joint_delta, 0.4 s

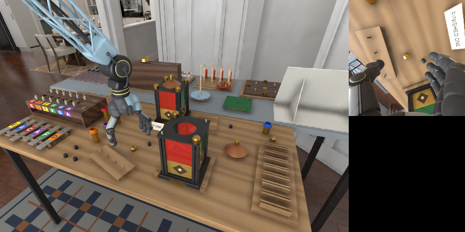R joints -24 34 -30 118 29 35 11, 633 -10 87, 1 0 -100, 79 -61 1, 113, tips 0 -72 177, 30 64 179, 0 64 178, -30 64 178. Torso joints 480. Base. Camera 99 -362 541, 81 25 -53, 27 -96 -4

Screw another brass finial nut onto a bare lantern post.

R503504504500503496497471t500513500i500482500m500482500r500482500 B500500500
